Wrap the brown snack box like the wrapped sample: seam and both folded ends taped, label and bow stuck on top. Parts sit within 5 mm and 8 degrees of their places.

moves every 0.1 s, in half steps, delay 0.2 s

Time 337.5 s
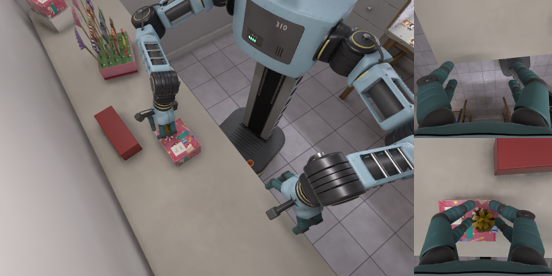C564 R460679348477596484443500582022t519480629i519517628m481528631r481473631e453635430 L551643278500600500456500590099t519558631i519442631m481442631r481558631e618614305

R501530502
R501520502500500500500
R501512502
hold
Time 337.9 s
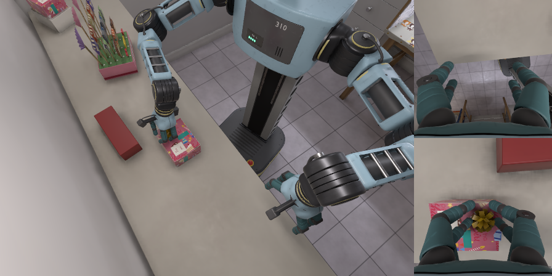C564 R460686348478596484443501582022t519480629i519517628m481528631r481473631e453638431 L551643278500600500456500590099t519558631i519442631m481442631r481558631e618614305

R499510502
hold
hold
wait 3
R499506504t500503499i500495499m500483496r500516496
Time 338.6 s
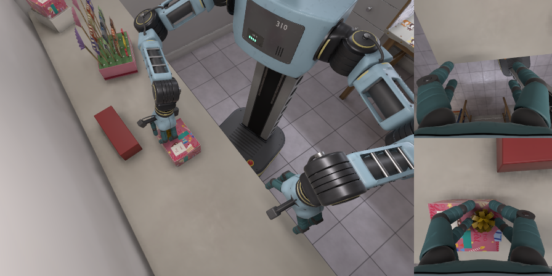C564 R460687348478596484443500582022t519480629i519517628m481528630r481473630e454638430 L551643278500600500456500590099t519558631i519442631m481442631r481558631e618614305

R499502504t500508497i500488496m500476493r500523493
Rt500502499i500496499m500483496r500516496
Rt500490502i500512503m500497500r500502500
Rt500481504i500524505m500507501r500493501
Rt500483503i500523504m500508501r500491501
Rm500509501r500491500
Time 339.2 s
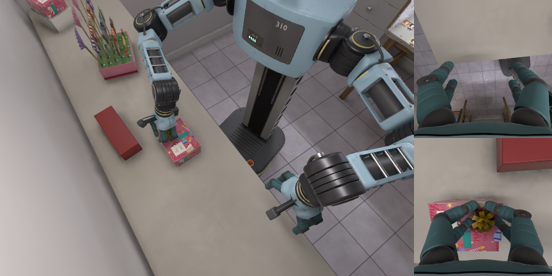C564 R460687348478596484443500582015t519482628i519513627m481528630r481473630e454638431 L551643278500600500456500590099t519558631i519442631m481442631r481558631e618614305

Rm500509501r500492500
Rm500509501r500493500
R499500504t500499500m500510501r500498500
R499486504r500501500
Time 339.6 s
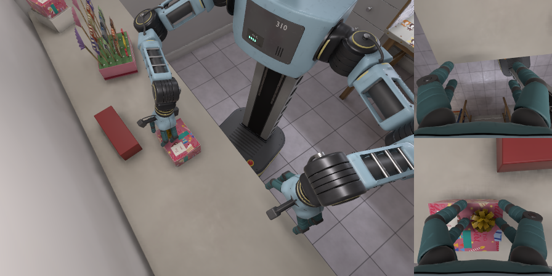C564 R460686348478596484443500582053t519465631i519534631m481531631r481464631e454638431 L551643277500600500456500590099t519558631i519442631m481442631r481558631e618614305

R499466504t500494500i500506500m500515500r500497500
R499430504t500482500i500518500m500521499r500485500
R501396502t500494500i500507500m500503500r500495500
R501374502t500487500i500514500m500509500r500487500
